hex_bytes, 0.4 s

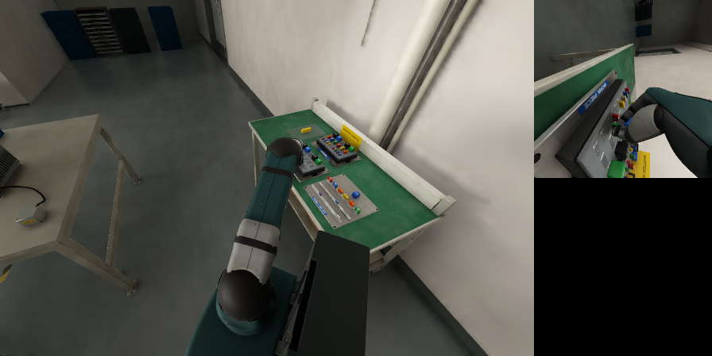R 196 745 851, 60 74 31, -39 -7 92, 0, tips 16 40 125, 16 55 125, 6 45 63. Base. Head -68 46. Camera 1618, 0 72 69, 100 0 0

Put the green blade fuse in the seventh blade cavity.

8117F8828800800800FFF800800800800800800800800800800800800800800
